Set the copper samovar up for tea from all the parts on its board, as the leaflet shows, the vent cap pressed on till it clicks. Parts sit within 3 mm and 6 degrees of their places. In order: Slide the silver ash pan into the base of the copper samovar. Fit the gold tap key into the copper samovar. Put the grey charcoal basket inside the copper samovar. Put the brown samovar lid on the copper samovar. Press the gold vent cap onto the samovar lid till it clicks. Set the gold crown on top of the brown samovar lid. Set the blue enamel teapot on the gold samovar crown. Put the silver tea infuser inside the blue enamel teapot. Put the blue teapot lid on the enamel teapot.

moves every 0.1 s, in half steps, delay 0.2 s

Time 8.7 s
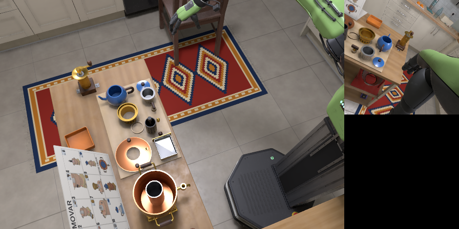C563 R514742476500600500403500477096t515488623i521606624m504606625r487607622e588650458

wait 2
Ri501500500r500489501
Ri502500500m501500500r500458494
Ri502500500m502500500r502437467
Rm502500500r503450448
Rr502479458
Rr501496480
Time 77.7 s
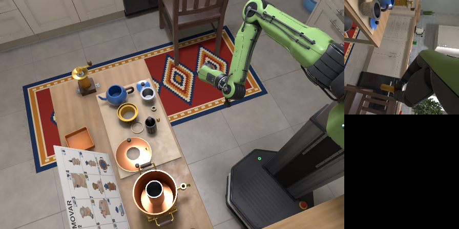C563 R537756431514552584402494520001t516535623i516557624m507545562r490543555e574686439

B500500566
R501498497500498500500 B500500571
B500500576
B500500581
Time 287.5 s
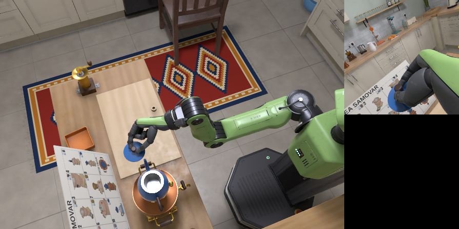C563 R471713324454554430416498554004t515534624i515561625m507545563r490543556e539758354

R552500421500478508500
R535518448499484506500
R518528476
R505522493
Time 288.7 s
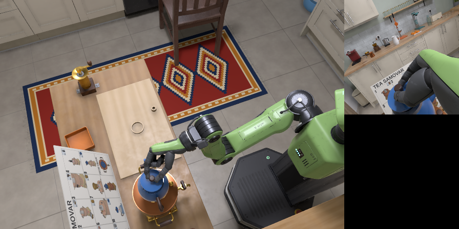C563 R485715303465551421407491535004t515534624i515561625m507545563r490543556e546764340

R502510502
R500506500501500494500
R498504498504500489500
R496502499504502487500
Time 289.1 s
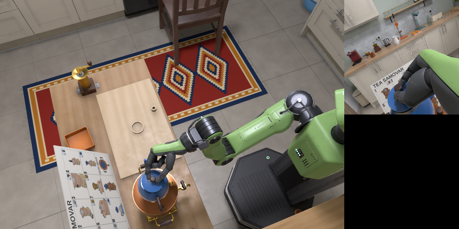C563 R485717303465551421407491535004t515534624i515561625m507545563r490543556e546766341

R496504499504502487500
hold
hold
R500500500
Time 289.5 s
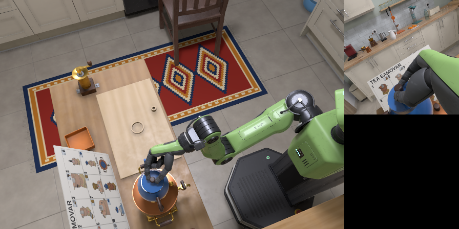C563 R485718303469555422407498536004t515534624i515561625m507545563r490543556e545762340

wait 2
R498500500
Rt502512496i502488496
R498500498t501504499i501496499
R498500498500500498500t500499500i500501500
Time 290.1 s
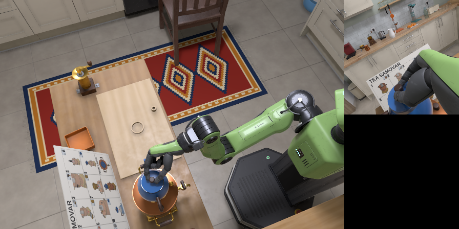C563 R484718303469556423407499536004t515534624i515561625m507545563r490543556e545762340

Rt500498500i500502500
R500500500t500497500i500503500
Rt500496500i500504500
Rt500494500i500505500m500498503r500498504
Rm500499506r500497506
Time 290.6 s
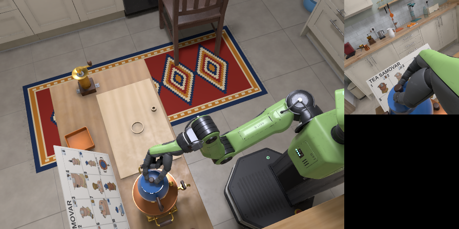C563 R484718303470556423407500536008t515532624i516564625m507545563r490543556e545762340

Rr500497507
Rm500500506r500499506
R500498502m500500502
R503490505m500500502
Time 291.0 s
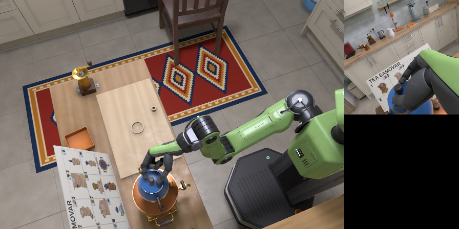C563 R484718303470556423407500536015t515526624i516568625m507544567r490540561e545762340

R507480513500502500500m500500502
R510470520500504502500i499500500
R511462526500504502500m500500502
R512452532500506502500m500500502
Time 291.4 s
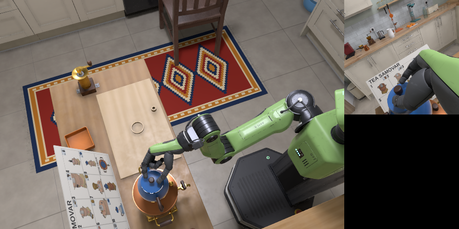C563 R485716304469556423407500537015t515526624i516569625m507544571r490540565e544760341

R515442536498506502500t500494500i500504500
R518438539498508509500t500486500i500513500
R518442539496506513500t500479500i500520500
R514456532496506511500t500475500i500525500
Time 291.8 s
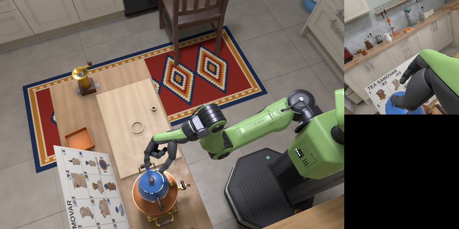C563 R487707310465555424409498541017t515525624i515570625m507544574r490540565e542753343

R511468522498504509500t500476499i500523499
R506484511t500483499i500515498
R503492504
R500498500
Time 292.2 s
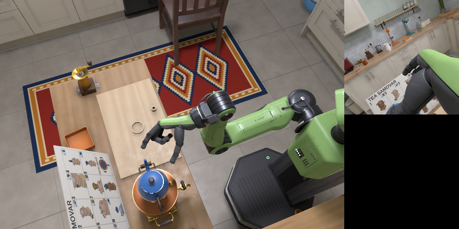C563 R490697317458550425411492544060t515496624i515599625m507544574r490540565e540748346

hold
hold
hold
hold
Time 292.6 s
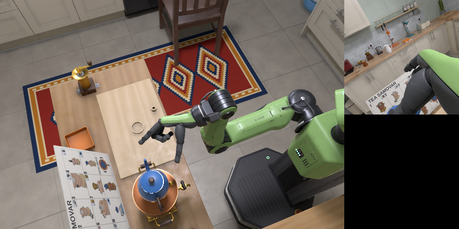C563 R490696318458550425411492545071t515488623i515605624m507544574r490540565e540748346

hold
hold
hold
hold
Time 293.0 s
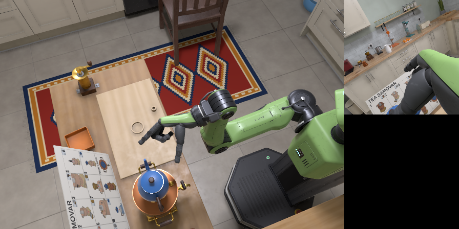C563 R490696318458550425411492545071t515488623i515605624m507544574r490540565e540748346

hold
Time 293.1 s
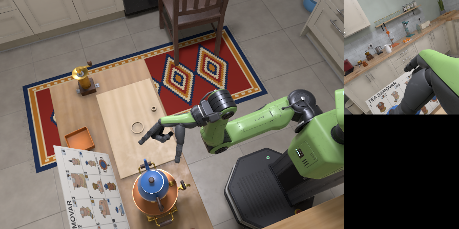C563 R490696318458550425411492545071t515488623i515605624m507544574r490540565e540748346

hold
hold
hold
hold
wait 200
done
